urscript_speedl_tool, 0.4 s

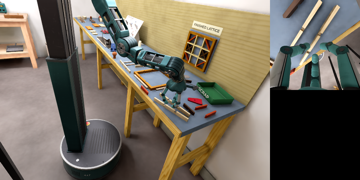R 243 478 631, 0 100 0, -72 0 -70, 30, tips 0 -23 153, 20 12 153, -20 12 153. Base. Camera 1393, 5 55 83, 100 -10 0

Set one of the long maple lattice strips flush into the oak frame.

speedl(in_tool([-0.001, -0.001, 0.073, 0.00, -0.01, 0.00]), a=5)
rq_move(203)
set_thumb([0.000, 0.000, 0.000])
set_index([0.000, 0.000, 0.000])
set_middle([0.000, 0.000, 0.000])
set_base([0.000, 0.000, 0.000])
